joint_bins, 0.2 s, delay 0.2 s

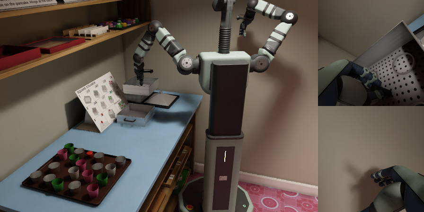R joints 170 39 64 108 83 -32 -27, 401 -202 518, -1 0 -100, 100 0 -1, 81, tips 13 -10 103, 18 89 104, 3 90 105, -11 90 102. L joints 150 32 -55 114 -40 4 -46, 389 506 190, 5 1 -100, -99 -9 -5, 6, tips 13 -28 104, 21 -46 105, 6 -48 105, -9 -36 47. Torso joints 778. Base. Camera -1492 369 863, 91 1 -42, 0 -100 -3

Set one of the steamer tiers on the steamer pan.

128 128 128 128 128 128 128 255 128 128 128 128 128 128 128 128 128 128 128 128 125 142 102 130 103 128 107 0 128 128 128 128 128 128 128 128 128 128 128 128 128 128 128 128
